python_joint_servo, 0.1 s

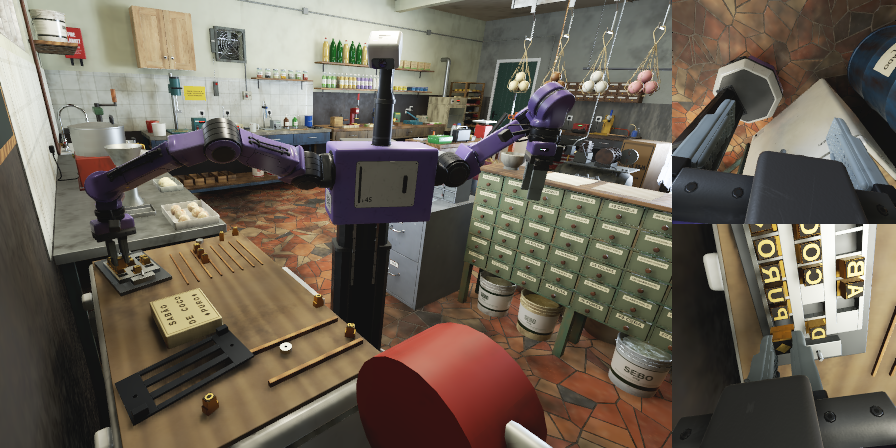R joints 130 47 -76 70 66 -75 64, 168 -784 91, 0 0 -100, -58 81 0, 17. L joints 170 56 36 112 -10 -118 138, 400 290 338, 1 0 -100, 87 -50 1, 94. Torso joints 754. Base. Camera 1166 -363 562, -92 18 -36, 18 98 3
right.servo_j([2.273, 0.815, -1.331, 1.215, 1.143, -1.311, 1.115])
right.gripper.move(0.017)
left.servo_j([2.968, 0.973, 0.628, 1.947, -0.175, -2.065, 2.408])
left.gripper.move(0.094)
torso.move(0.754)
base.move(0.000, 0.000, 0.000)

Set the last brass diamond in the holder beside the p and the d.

right.servo_j([2.250, 0.831, -1.301, 1.217, 1.138, -1.279, 1.101])
right.gripper.move(0.000)
